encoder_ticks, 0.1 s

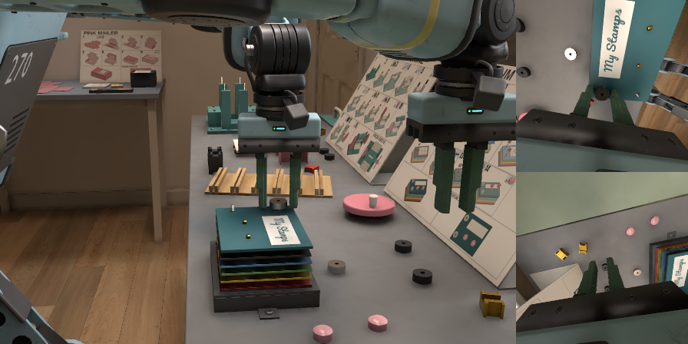R joints 116 32 -98 63 -87 83 -59, 636 -276 144, 0 -1 -100, -100 0 0, 18. L joints 113 -5 -103 77 -90 77 165, 460 -99 94, 0 -1 -100, -99 13 0, 33. Torso joints 418. Base. Camera 343 -842 348, 11 96 -27, 99 -12 0
3365,2414,932,2766,1061,2996,1371,18,3332,1996,881,2929,1025,2920,3926,33,418,0,0,2048

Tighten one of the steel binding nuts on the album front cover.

3364,2414,932,2766,1061,2995,1371,18,3331,1995,881,2927,1025,2920,3927,33,418,0,0,2048
